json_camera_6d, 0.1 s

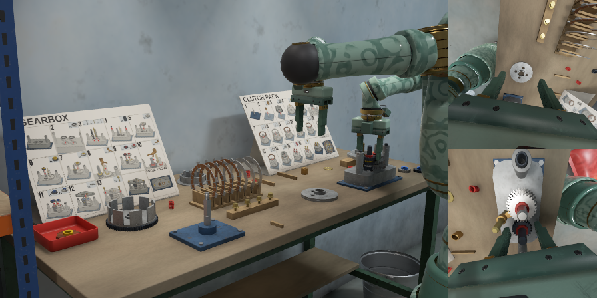R 471 21 1609, 0 98 20, 81 12 -57, 50. L 242 -56 1390, 0 98 22, -66 -17 73, 67. Base. Camera 466, 0 -98 -22
{"right": {"position": [0.471, 0.021, 1.609], "rotation": [0.586, -0.167, 0.793, 0.810, 0.116, -0.574], "gripper": 0.050}, "left": {"position": [0.242, -0.056, 1.390], "rotation": [-0.753, 0.143, -0.642, -0.658, -0.170, 0.734], "gripper": 0.067}, "base": [0.000, 0.000, 0.000]}

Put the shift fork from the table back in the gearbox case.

{"right": {"position": [0.471, 0.019, 1.608], "rotation": [0.586, -0.167, 0.793, 0.810, 0.116, -0.575], "gripper": 0.050}, "left": {"position": [0.242, -0.056, 1.390], "rotation": [-0.753, 0.143, -0.642, -0.658, -0.170, 0.734], "gripper": 0.067}, "base": [0.000, 0.000, 0.000]}
